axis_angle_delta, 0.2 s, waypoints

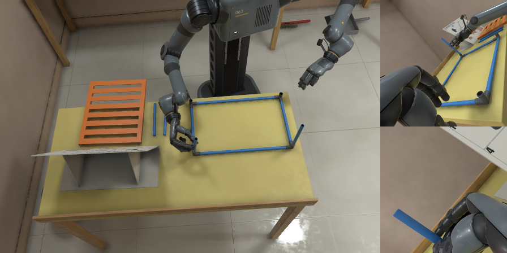R 560 -427 903, 77 62 -13, 61 -78 -10, 7, tips 16 31 124, 24 54 125, 6 54 124, -13 42 57. L 425 146 881, 18 -38 -91, -38 82 -42, 35, tips 17 -21 123, 26 -72 124, 6 -72 125, -13 -40 67. Base. Camera 1135 -541 2051, -50 10 -86, 30 95 -6

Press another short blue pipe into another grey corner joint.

right position: -0.9 -0.2 -0.2; rotation: 0.23 -0.97 0.00 5.1; gripper: 0.0; thumb: 0.3 2.4 -0.8; index: -0.1 -1.2 -0.5; middle: 0.0 -0.7 -0.4; ring: 0.0 -0.1 0.1
left position: 0.0 0.0 0.0; gripper: 3.5; thumb: 0.0 0.0 0.0; index: 0.0 0.0 0.0; ring: 0.0 0.0 -0.1
base: 0.0 0.0 0.0
